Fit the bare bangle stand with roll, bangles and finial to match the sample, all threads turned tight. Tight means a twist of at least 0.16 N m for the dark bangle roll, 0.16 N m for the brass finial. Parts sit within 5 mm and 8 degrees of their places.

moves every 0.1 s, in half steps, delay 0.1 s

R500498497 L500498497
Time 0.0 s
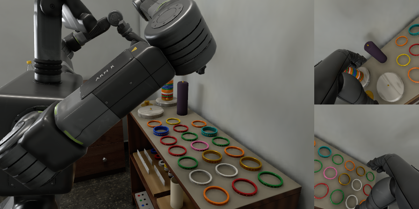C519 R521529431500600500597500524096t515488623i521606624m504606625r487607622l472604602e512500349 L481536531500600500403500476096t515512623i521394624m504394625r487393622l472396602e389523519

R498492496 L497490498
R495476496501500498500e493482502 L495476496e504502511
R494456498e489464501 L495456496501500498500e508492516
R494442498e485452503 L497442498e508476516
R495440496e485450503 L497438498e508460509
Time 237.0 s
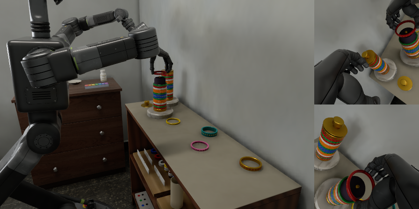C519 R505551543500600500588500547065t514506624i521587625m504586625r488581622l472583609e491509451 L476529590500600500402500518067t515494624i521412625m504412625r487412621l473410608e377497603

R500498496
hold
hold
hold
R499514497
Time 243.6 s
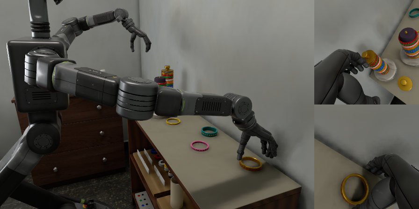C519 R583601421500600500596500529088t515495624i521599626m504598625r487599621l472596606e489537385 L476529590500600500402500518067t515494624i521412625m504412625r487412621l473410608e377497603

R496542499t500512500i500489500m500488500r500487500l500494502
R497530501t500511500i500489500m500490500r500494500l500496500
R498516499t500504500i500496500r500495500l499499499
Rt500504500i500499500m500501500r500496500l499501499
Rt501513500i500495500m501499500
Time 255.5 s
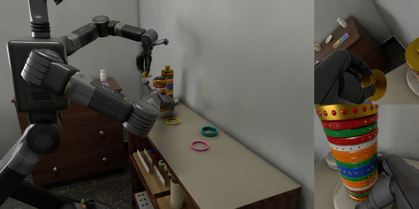C519 R505601541475571565586485550096t515489623i521605624m504605625r487606622l472602604e488565419 L486554580500600500542500409021t516471624i522437625m503433626r487441621l472439610e425491583

Rr500496501 L536444430500464500500e556462418
L546476408502464501500e572480403
L552492400502464501500e577496396
L552496400500464500500e574512397
Rr500496500 L549498401500462500500e567518388
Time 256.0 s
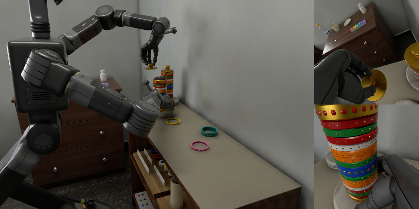C519 R505601541474571565586485550096t515489623i521605624m504605625r487606622l472602604e488565419 L496545561499600500568501426021t515472624i521437625m503434626r487441621l472439610e441486560

L543500413500466500500e556514382
Rt495502500 L536496430500474500500e540510385
L523496455499484497500e524506417
Rr499496501 L509496480
Rr499496502 L500496496
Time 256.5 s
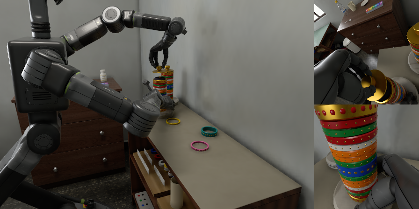C519 R505601541474571565586486550096t516489623i521605624m504605625r488606621l472602604e488565419 L506545544499600500583500444021t515472624i521437625m503434626r487441621l472439610e450488538

R498506499t494502500 L497498503500500500500
hold
Rr500495501
L497500501
L495514502t500477492i500512496
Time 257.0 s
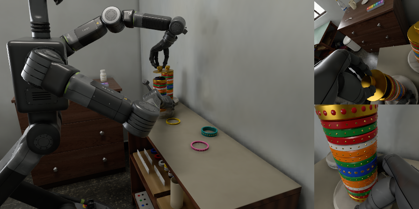C519 R505601541475571565586485550096t516489623i521605624m504605625r488606621l472602604e488565419 L506545544500600500583500444021t515472624i521437625m503434626r487441621l472439610e450489538

L493528506e503512520
L495528507e504518523
Rr499495502 L496520505e504516518
Rt494503500 L497514501e502512511
L496512499500502500500e503510510
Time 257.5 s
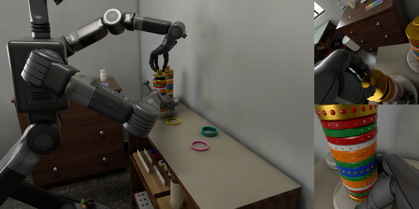C519 R505601541475571565586485549096t515489623i521605624m504605625r488605622l472602604e488565419 L505550545500600500583500444021t515471624i522437625m503434626r487441621l472439610e451491542

L498506499500516500500e499508519
L498502499500532500500e494502528
Rt494504500 L498502499498540499500t500475491i498512496m502511496
Rr499495501 L498502499498542499500
Rt494505500 L498502499500544500500
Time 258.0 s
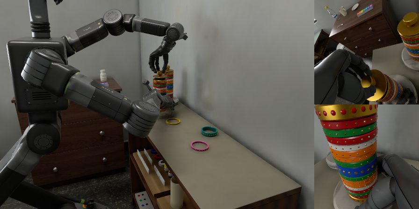C519 R505601541475571565586485549096t515488623i521605624m504605625r487605622l472602604e488565419 L505551544500600500570500428021t516472624i521438625m504434625r487441621l472439610e449490547

Rt494506501 L498500499500542500500
Rr499495501 L498494499500528500500
L497488501t499474491
Rt494506500 L496488500
L496488500
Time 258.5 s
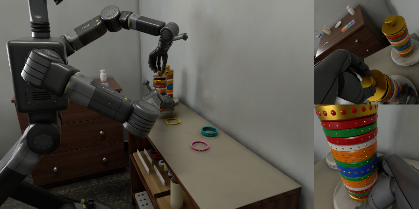C519 R505601541474571565586485550096t515488623i521605624m504605625r487606622l472602604e488565419 L506551544500600500551500414021t515472624i521437625m504434626r487441621l472439610e447487549

Rr499495501
Rt492506500r499494501 Lt499476492
hold
Rt493506501
Rt495506501r500493502 Lt499477492i500511496
hold
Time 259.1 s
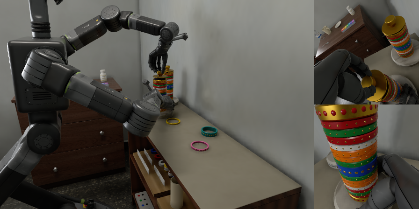C519 R505601541474571565585486550096t515488622i521605624m504605625r487606621l472602604e488564419 L506551544500600500551500414021t515472624i521437625m504434626r487441621l472439610e447487549

Rt495506501 Lt499478492
Rr499493501 Li499510497
Rt495506501
Rt496507501
Rr499493502 L496492500
Rt496506501 L496496500
L497500501500510500500
L498500499500548500500
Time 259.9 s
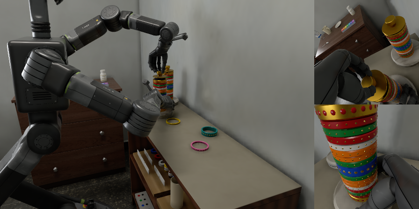C519 R505601541474571565585485550096t516488622i521605624m504605625r488606621l472602604e488564419 L506551544500600500550500413021t515472624i521438625m504434626r487441621l472439610e447487549

Rt496506501 L498500499497588501500
Rr499492502 L496500499497610501500e455478571
L496500499500616500500
Rt496506501 L496500499500616500500t499476492
L496500499498616499500
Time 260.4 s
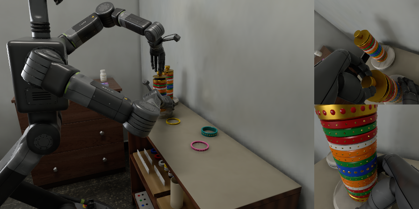C519 R505601541474571565585485550096t516489623i521605624m504605625r488606621l472602604e488565419 L506551543500600500467500406021t516473624i521438625m504435626r487441621l472439610e436482564

L496500499498618499500e433510590
Rt497506501 L494500500498618499500
Rr499491502 L494500500500616500500
Rt496505500 L495500502500614500500e439546580
L495500502498606499500
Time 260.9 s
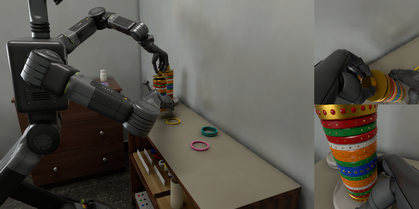C519 R505601541474571565585485550096t516489622i521605624m504605625r488606621l472602604e488565419 L505551542499600500403499475021t516473624i521438625m504435626r487441621l472439610e420488585

L495500502498598499500
Rt496505501 L497500503498592499500e480550537
L497500503498590499500
Rr499490502 L499500504498588499500
L498500506498590499500e523556506
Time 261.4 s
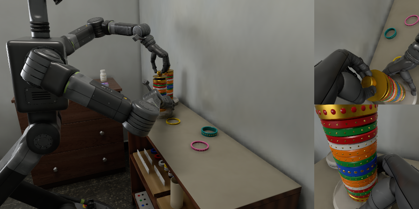C519 R505601541475571565585485550096t516488622i521605624m504605625r488605621l472602604e488565419 L504551542499600500414499551021t516472624i521438625m504435626r487441621l472439610e417501594

L498500506498596499500
L499500504498604499500
L500500504498610499500
L500500504500614500500t497478492i499511496e586530440
L501500503500616500500
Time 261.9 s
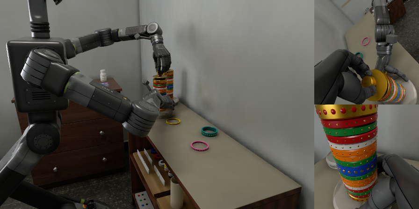C519 R505601541475571565585485550096t517488622i521605624m504605625r487606621l472602604e488565419 L503551544500600500485500599021t516472624i521437625m504434626r487441621l472439610e430512587

L501500503500618500500e593504404
L504500501500616500500t497477492i499512496
L503500499499590502500t498476491
L500500496499544502500i499513495m500513495
L500500496500514500500
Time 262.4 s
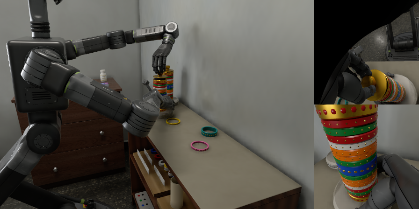C519 R505601541475571565585485550096t517488622i521605624m504605625r487606621l472602604e488565419 L504551545499600500560501580021t516471624i521437625m504434626r487441621l472439610e447513568

Rr499490503 Lt498475491
L500498496
hold
Rr499490502
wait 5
Rr499490501
L500500496t498483495i499508498m501508497
Lt499496499i500502499m500502499
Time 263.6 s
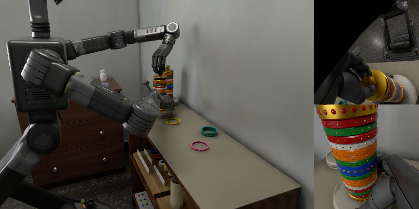C519 R505601541475571565585485550096t517488622i521605624m504605625r487606621l472602604e488565419 L504551545500600500561500579021t516472624i521437625m503434626r487441621l472439610e447513568

Lt500501500i500499500m500499500r500499500l500499500
Lt500501500i500499500m500499500r500498500l500498500
Lt500501500i500498500m500498500r500497500l500497500
Lt499502500i500498500m500497500r500497500l500497500
Rr500489502 Lt499506500i500493500m500494500r500491500l500492500
Lt499513499i500487500m500490499r500485500l499484500
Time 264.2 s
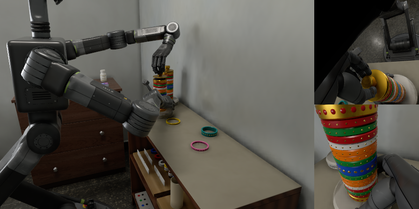C519 R505601541475571565585485550096t517488622i521605624m504605625r487606621l472602604e488565419 L504552544500600500561500579030t516476625i522433625m503429626r487436621l472434610e447513567

Lt499515499i500484500m501486499r500481500l499481500
Rr499489503 L498498499t500516500i499483500m501484500r501485501l500480499
Lt500514500i499484500m500485500r500482500l501484497
Lm500491500
Lt500505500r500492499
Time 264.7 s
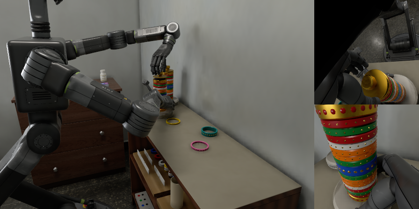C519 R505601541475571565585485550096t517489622i521605624m504605625r488606622l472602604e488565419 L504552544500600500561500579076t515498624i521407625m504407625r487408622l472405607e447513567

hold
Rt495505501
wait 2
Rr499489502
L498496499500486500500
L499498497502448501500e465498549
L497500497502408501500
